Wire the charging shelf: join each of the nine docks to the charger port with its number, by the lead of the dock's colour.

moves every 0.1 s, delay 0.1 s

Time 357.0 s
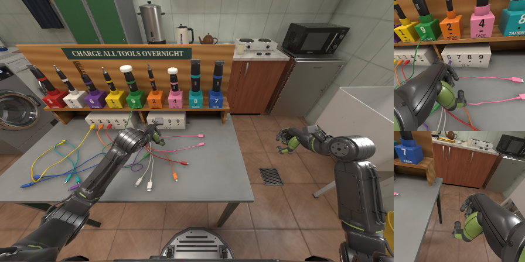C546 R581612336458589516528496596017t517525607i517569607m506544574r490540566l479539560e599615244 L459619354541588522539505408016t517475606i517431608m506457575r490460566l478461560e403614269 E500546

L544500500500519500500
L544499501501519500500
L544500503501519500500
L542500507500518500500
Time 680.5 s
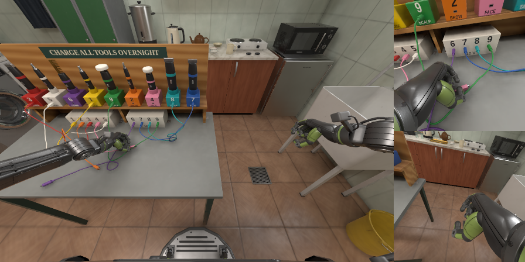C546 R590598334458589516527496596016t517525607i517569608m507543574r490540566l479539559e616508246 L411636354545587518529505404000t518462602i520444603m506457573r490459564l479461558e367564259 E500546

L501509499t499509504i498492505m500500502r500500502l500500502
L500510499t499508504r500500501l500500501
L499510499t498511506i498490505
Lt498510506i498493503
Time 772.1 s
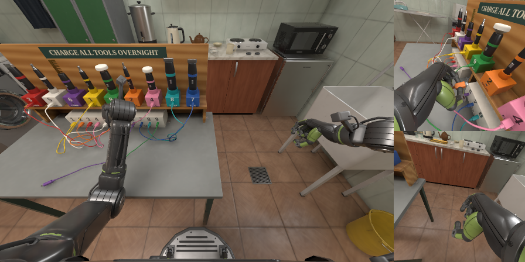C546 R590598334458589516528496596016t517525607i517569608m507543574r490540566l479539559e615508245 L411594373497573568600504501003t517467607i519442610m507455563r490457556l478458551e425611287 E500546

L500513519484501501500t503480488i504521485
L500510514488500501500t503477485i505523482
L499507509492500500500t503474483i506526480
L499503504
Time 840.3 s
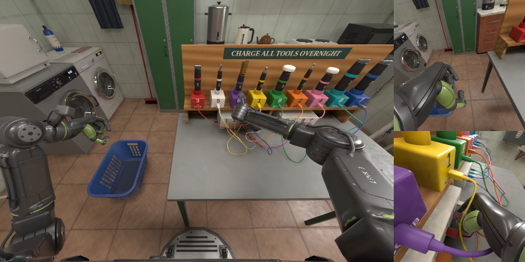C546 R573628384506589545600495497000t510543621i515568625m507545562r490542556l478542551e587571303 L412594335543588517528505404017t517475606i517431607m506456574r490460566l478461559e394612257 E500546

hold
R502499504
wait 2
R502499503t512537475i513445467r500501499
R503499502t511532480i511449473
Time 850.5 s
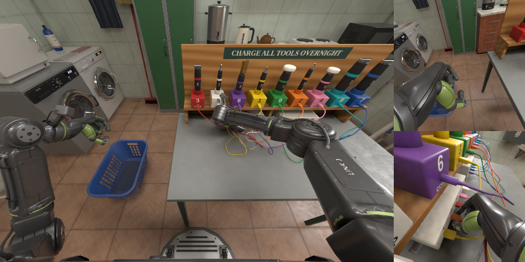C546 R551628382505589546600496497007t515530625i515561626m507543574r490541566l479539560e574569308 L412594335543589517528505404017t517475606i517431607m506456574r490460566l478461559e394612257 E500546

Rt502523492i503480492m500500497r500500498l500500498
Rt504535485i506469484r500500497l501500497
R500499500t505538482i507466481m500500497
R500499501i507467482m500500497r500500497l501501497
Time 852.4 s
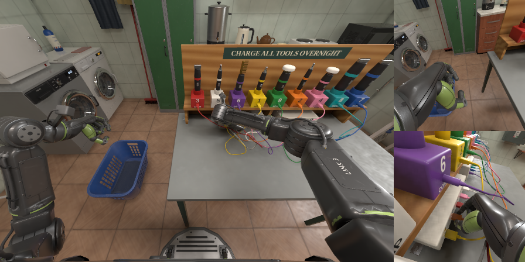C546 R551628384506589545600495497003t512535624i515561626m507545563r490543556l478542551e573570309 L412593335543589517528505404017t517475606i517431607m506456574r490460566l478461559e393612257 E500546

R500499499t507531486i507467484
R500499499t505523491i505475489m500500502r500499502l500499501
R500499499t503505498i501493497m499500504r500498506l501498505
Rt502493500i500505499m499499509r500499506
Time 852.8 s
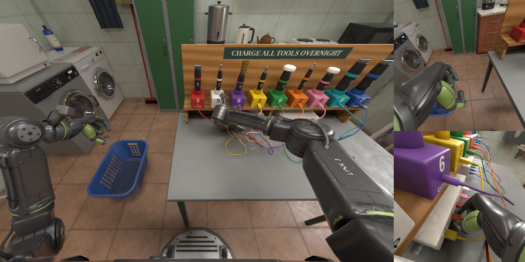C546 R551628383505589545600496497004t513534624i515561626m507545565r490542558l478541552e574569308 L412594335543589517528505404017t517475606i517431607m506456574r490460566l478461559e394612257 E500546

Rt502491501i500507500r500498508
R501496498t502491501i500507500r500499505l500500502
R501493497t501495500m500500502r500499503l500500502
R501489495t500499500i499501500m500500502r500500502e503492501
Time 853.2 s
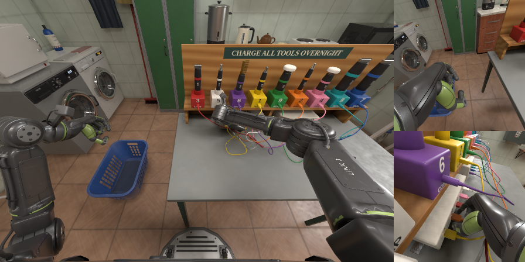C546 R551627382505589546600496497016t515525625i515568625m506544572r490540565l478540557e575569308 L412594335543589517528504404017t517475606i517431607m506456574r490460566l478461559e394612257 E500546

R501488494r500500501l500500502
R502492496i500499500
Ri500499500
R501498499l501499501
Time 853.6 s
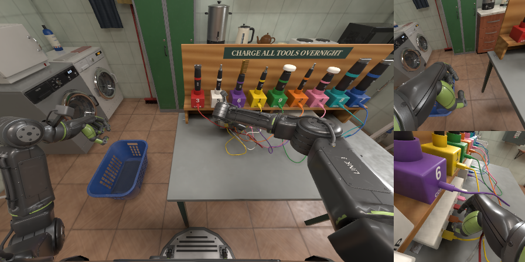C546 R551623381505589546600496497016t515525625i515568625m506543574r490540566l478540559e576567308 L412593335543589517528505404017t517475606i517431607m506456574r490460566l478461559e394612257 E500546

hold
R500499499t500502500i500499500
R494498499t500501500
R487497498
R485498498
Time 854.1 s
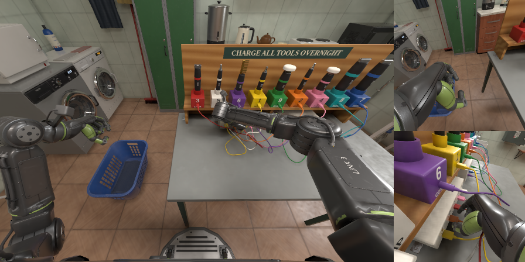C546 R549623381505589546600496497014t515527625i515568625m506543574r490540566l479539559e574567309 L412593335543589517528505404017t517475606i517431607m506456574r490460566l478461559e393612257 E500546

R486499498
R488500499
R489501499
R490501499
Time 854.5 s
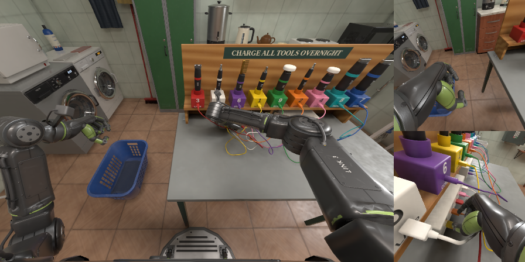C546 R543623381505589546600496497014t515526625i515568625m506543574r490540566l479539559e569568310 L412593335543589517528505404017t517475606i517431607m506456574r490460566l478461559e394612257 E500546

R491501499
R495500499
hold
R500499499
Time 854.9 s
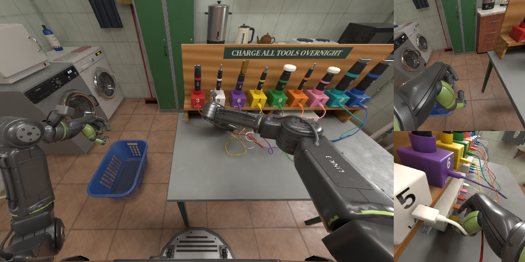C546 R540624381505589546600496497014t515527625i515568625m506543574r490540566l479539559e567568310 L412593335543589517528505404017t517475606i517431607m506456574r490460566l478461559e394612257 E500546

hold
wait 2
R501503501
R500506502
R500507501
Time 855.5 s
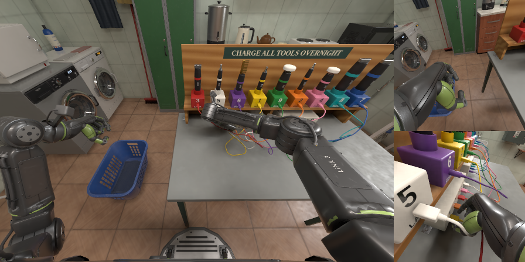C546 R540625382505589546600496497014t515527625i515568625m506543574r490540566l479539559e566569310 L412593335543589517528505404017t517475606i517431607m506456574r490460566l478461559e394612257 E500546

R501506501
R501504501
R501502500
hold
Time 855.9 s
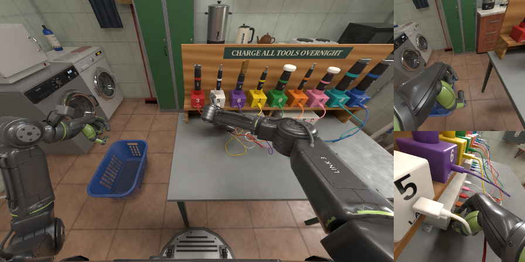C546 R539628382505589546600496497014t515527625i515568625m506543574r490540566l479539559e565570310 L412593335543589517528505404017t517475606i517431607m506456574r490460566l478461559e394612257 E500546

hold
Rt500505500i500495500
hold
Rt500505500i500495500
Rt500505500i500499500
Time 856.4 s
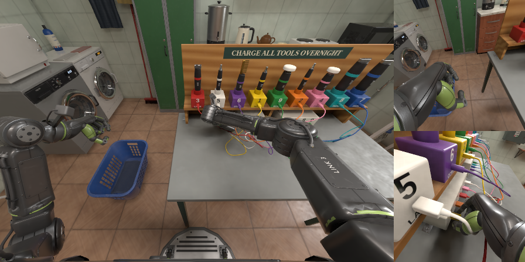C546 R540628382505589546600496497009t515531625i515565626m506543574r490540566l479539559e565570310 L412593335543589517528505404017t517475606i517431607m506456574r490460566l478461559e394612257 E500546

Rt500505500
Rt500505500
Rt500507498i501491498
Rt502520492i504476492m500500497r500500497l500500498
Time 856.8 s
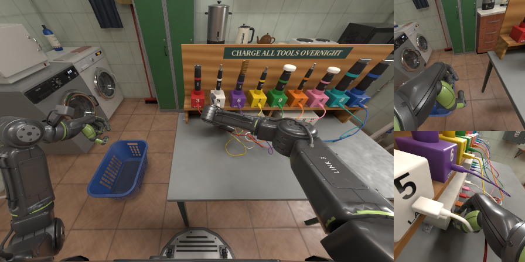C546 R539628382505589546600496497005t515534625i515565626m506544574r490540566l479539559e565570310 L412593335543588517528505404017t517475606i517431607m506456574r490460566l478461559e394612257 E500546

Rt504532485i507465484
Rt504534482i507463481m500500497r500500497l501500497
Rm500500497r500500497
R501499500m500500497r500500497l501501498
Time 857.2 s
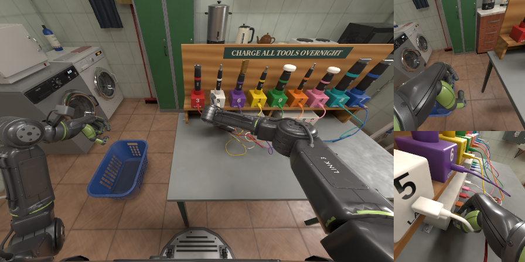C546 R540628382505589546600496497002t515536624i515562625m506544571r490540563l479539557e565570310 L412593335543589517528505404017t517475606i517431607m506456574r490460566l478461559e394612257 E500546

R500499501m500500497r500500497l500500498
R499498502m500500497r500500497l500500498
R499498503
R499499504m500500497r500501497l500501498
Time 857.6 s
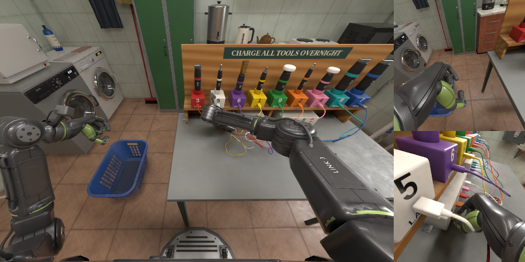C546 R539628383505589545600496497002t514536624i515562626m506544567r490540560l479540554e564570311 L412593335543589517528505404017t517475606i517431607m506456574r490460566l478461559e394612257 E500546

R499499504
R498499504m500500497l500501498e495496502
R497499505
Rm500501498r500501499l500501499
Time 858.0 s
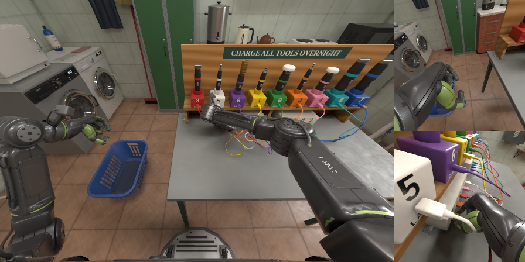C546 R539628384506589545600495496002t513537623i515563626m506544564r490541557l478541552e562569311 L412593335543589517528505404017t517475606i517431607m506456574r490460566l478461559e393612258 E500546

hold
hold
R498499502t507531485i507464482r499501499
R499499501i507465483
R499499500t506530486i507466484r500502499
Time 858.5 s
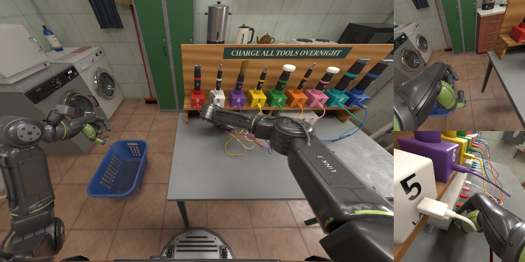C546 R539628384506589545600495496002t513537623i515563626m506545563r490542556l478542551e563569311 L412593335543589517528505404017t517475606i517431607m506456574r490460566l478461559e393612257 E500546

R500499499t506529486
R500499498t505521492i505474490m500500502r500500502l500499501
R501499498t503503498i502491497m500499504r500498506l501497503
Rt501491501i500503500m500499509r500499506l501498507
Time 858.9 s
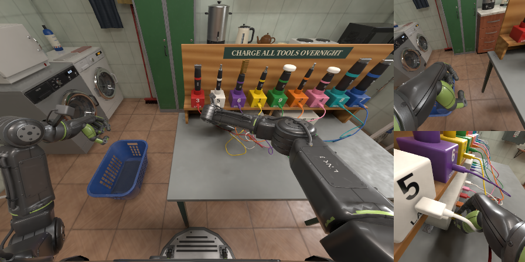C546 R539628383505589546600496497003t514536624i515563626m506545563r490543557l478541552e564569311 L412593335543589517528504404017t517475606i517431607m506456574r490460566l478461559e394612257 E500546

R501498499t501489501i500505500m500499506r500499504
R500496498t500490501i499506500r500500502l500500504
R501493497t500495500m500500502r500500502
R502489496t500499500i500501500m500500502r500500502l500500502
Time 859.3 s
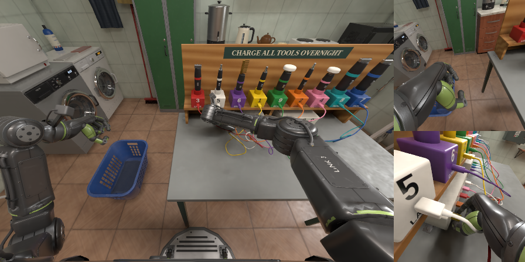C546 R539627382505589546600496497016t515525625i515568626m507544570r490541562l479539558e565569310 L412593335543588517528504404017t517475606i517431607m506456574r490460566l478461559e394612257 E500546

R504487494t500501500m500500502r500500502
R508486494m500500502
R511486495m500500502r500499501
R513485496r500499501
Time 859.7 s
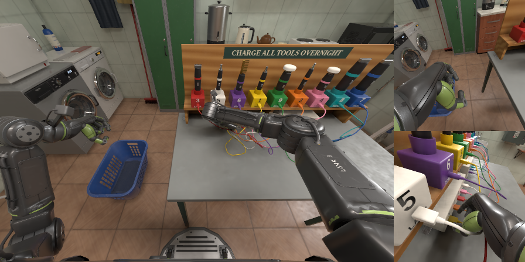C546 R542621381505589546600496497015t515525625i515568626m507543573r490541565l478539560e570566310 L412593335543588517528505404017t517475606i517431607m506456574r490460566l478461559e394612257 E500546

R512486496
R508491497r500500501
hold
hold
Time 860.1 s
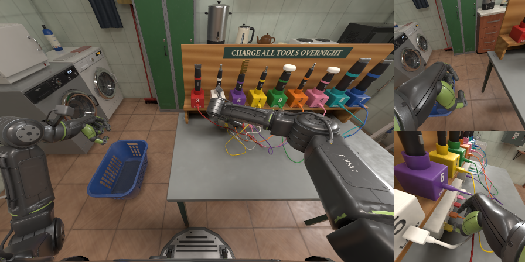C546 R545617379505589546600496497015t515526625i515568626m507543574r490540566l478539560e573564309 L412593335543589517528505404017t517475606i517431607m506456574r490460566l478461559e393612257 E500546

hold
R499492499
R497485497
R496482497
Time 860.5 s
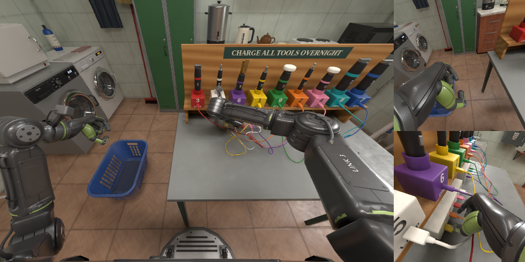C546 R544615379505589546600496497015t515526625i515568626m507543574r490541566l478539560e573563310 L412593335543589517528504404017t517475606i517431607m506456574r490460566l478461559e394612257 E500546

R496482496e498488502
R496481496
R498479496
R499478495
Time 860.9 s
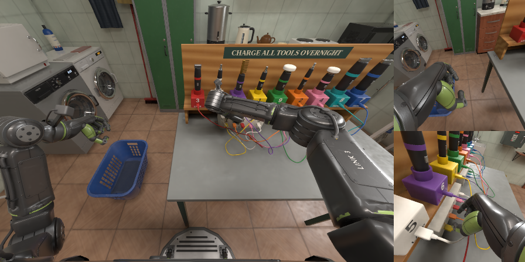C546 R542607378505589546600496497015t515526625i515568626m507543574r490541566l478539560e573558310 L412593335543588517528505404017t517475606i517431607m506456574r490460566l478461559e394612257 E500546

R499478495
R499479496
R499480496
R499481495
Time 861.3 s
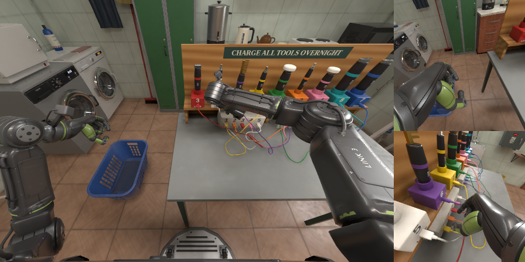C546 R541598377505589546600496497015t515526625i515568626m507543574r490541566l478539560e573554310 L412593335543589517528505404017t517475606i517431607m506456574r490460566l478461559e394612257 E500546

R500484496
R501490498
hold
hold
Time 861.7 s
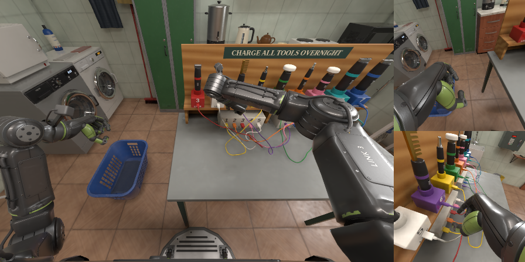C546 R541593376505589546600496497015t515526625i515568626m507543574r490541566l478539560e574552310 L412593335543589517528505404017t517475606i517431607m506456574r490460566l478461559e394612257 E500546

R501499499
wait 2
R503496488t500489500i500511500e508495497
R506493476t500484500i500516500e515490495
R509490468500499500500e520479492
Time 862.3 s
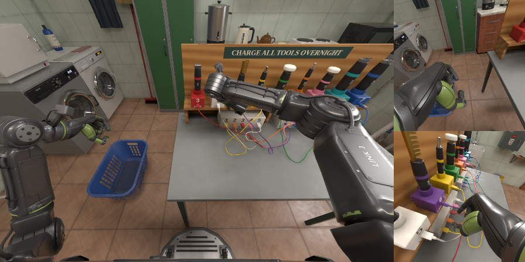C546 R542592372505589546600496497023t515521625i515574626m507543574r490541566l478539560e577550309 L412593335543588517528504404017t517475606i517431607m506456574r490460566l478461559e394612257 E500546

R511489464500498500500e523473489
R516491463499494500500e528477485
R519493466499489500500e536485480
R521496475499485500500
